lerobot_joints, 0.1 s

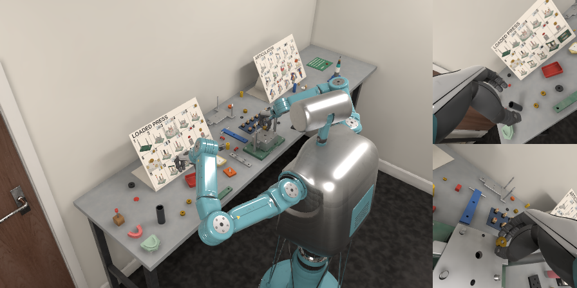R joints 108 60 -113 115 50 -71 89, 524 -310 88, -1 -1 -100, 93 -37 0, 20, tips 14 30 124, 24 65 125, 6 66 125. L joints 132 81 -93 124 86 -85 44, 430 351 297, 0 -1 -100, -100 -1 0, 63, tips 15 -7 125, 21 -85 125, 4 -86 125. Torso joints 289. Base. Camera -389 1125 1388, 50 -57 -64, -75 -66 0
{"right_j1.pos": 107.7, "right_j2.pos": 59.6, "right_j3.pos": -112.6, "right_j4.pos": 115.5, "right_j5.pos": 49.9, "right_j6.pos": -70.7, "right_j7.pos": 88.6, "right_grip.pos": 21, "right_thumb_x.pos": 14.0, "right_thumb_y.pos": 30.0, "right_thumb_z.pos": 123.8, "right_index_x.pos": 24.2, "right_index_y.pos": 65.2, "right_index_z.pos": 124.9, "right_middle_x.pos": 6.0, "right_middle_y.pos": 65.6, "right_middle_z.pos": 125.0, "left_j1.pos": 131.9, "left_j2.pos": 81.3, "left_j3.pos": -92.9, "left_j4.pos": 124.2, "left_j5.pos": 86.0, "left_j6.pos": -85.2, "left_j7.pos": 43.7, "left_grip.pos": 66, "left_thumb_x.pos": 15.1, "left_thumb_y.pos": -7.3, "left_thumb_z.pos": 124.6, "left_index_x.pos": 21.0, "left_index_y.pos": -85.4, "left_index_z.pos": 125.3, "left_middle_x.pos": 4.2, "left_middle_y.pos": -86.0, "left_middle_z.pos": 124.9, "t1.pos": 289.1, "forward.pos": 0.0, "left.pos": 0.0, "turn_left.pos": 0.0}

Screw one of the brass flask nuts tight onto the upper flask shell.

{"right_j1.pos": 109.4, "right_j2.pos": 65.7, "right_j3.pos": -114.8, "right_j4.pos": 114.6, "right_j5.pos": 54.1, "right_j6.pos": -53.8, "right_j7.pos": 63.9, "right_grip.pos": 22, "right_thumb_x.pos": 14.0, "right_thumb_y.pos": 29.1, "right_thumb_z.pos": 123.9, "right_index_x.pos": 24.2, "right_index_y.pos": 64.9, "right_index_z.pos": 124.8, "right_middle_x.pos": 6.0, "right_middle_y.pos": 65.3, "right_middle_z.pos": 125.1, "left_j1.pos": 131.7, "left_j2.pos": 81.3, "left_j3.pos": -93.1, "left_j4.pos": 124.2, "left_j5.pos": 85.8, "left_j6.pos": -85.0, "left_j7.pos": 43.7, "left_grip.pos": 66, "left_thumb_x.pos": 15.2, "left_thumb_y.pos": -7.8, "left_thumb_z.pos": 124.6, "left_index_x.pos": 21.0, "left_index_y.pos": -85.6, "left_index_z.pos": 125.3, "left_middle_x.pos": 4.2, "left_middle_y.pos": -86.1, "left_middle_z.pos": 124.9, "t1.pos": 290.3, "forward.pos": 0.1, "left.pos": 0.2, "turn_left.pos": 0.0}
